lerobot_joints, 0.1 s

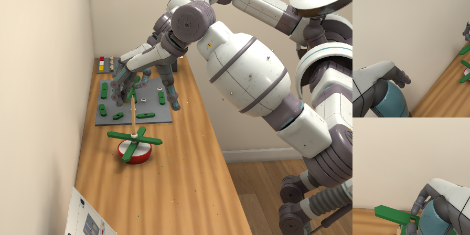R joints 146 8 -104 91 76 -55 97, 758 286 270, -2 37 -93, 100 6 0, 10, tips 24 36 133, 26 76 136, 9 55 78. L joints 54 90 17 98 90 -92 8, 575 643 422, 0 0 -100, -100 0 0, 119, tips 21 14 152, 30 -130 154, 6 -130 154. Torso joints 363. Base. Camera 276 1542 904, 21 -85 -49, -97 -25 1
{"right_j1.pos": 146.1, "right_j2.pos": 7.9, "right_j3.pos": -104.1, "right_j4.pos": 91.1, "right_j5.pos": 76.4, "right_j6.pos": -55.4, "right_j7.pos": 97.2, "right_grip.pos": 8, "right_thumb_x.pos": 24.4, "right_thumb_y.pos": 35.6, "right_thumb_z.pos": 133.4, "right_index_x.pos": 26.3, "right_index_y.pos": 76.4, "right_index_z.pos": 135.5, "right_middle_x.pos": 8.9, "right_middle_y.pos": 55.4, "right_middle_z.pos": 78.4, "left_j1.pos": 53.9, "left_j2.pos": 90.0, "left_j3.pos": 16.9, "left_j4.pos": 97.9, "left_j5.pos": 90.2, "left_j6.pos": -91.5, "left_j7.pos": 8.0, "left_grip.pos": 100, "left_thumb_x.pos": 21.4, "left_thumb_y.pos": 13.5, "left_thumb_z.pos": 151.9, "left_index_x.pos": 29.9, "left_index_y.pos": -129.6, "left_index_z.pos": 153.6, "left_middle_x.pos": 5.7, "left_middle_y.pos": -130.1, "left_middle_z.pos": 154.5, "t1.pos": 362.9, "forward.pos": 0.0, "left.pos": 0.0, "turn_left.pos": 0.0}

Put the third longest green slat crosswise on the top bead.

{"right_j1.pos": 146.8, "right_j2.pos": 6.5, "right_j3.pos": -104.7, "right_j4.pos": 92.7, "right_j5.pos": 71.9, "right_j6.pos": -56.3, "right_j7.pos": 103.1, "right_grip.pos": 0, "right_thumb_x.pos": 25.3, "right_thumb_y.pos": 43.6, "right_thumb_z.pos": 130.3, "right_index_x.pos": 27.6, "right_index_y.pos": 68.7, "right_index_z.pos": 132.2, "right_middle_x.pos": 8.9, "right_middle_y.pos": 55.4, "right_middle_z.pos": 78.3, "left_j1.pos": 53.9, "left_j2.pos": 89.9, "left_j3.pos": 16.9, "left_j4.pos": 97.9, "left_j5.pos": 90.1, "left_j6.pos": -91.6, "left_j7.pos": 7.9, "left_grip.pos": 100, "left_thumb_x.pos": 21.4, "left_thumb_y.pos": 13.5, "left_thumb_z.pos": 151.9, "left_index_x.pos": 29.9, "left_index_y.pos": -129.6, "left_index_z.pos": 153.6, "left_middle_x.pos": 5.7, "left_middle_y.pos": -130.1, "left_middle_z.pos": 154.5, "t1.pos": 362.9, "forward.pos": -0.1, "left.pos": -0.1, "turn_left.pos": 0.0}
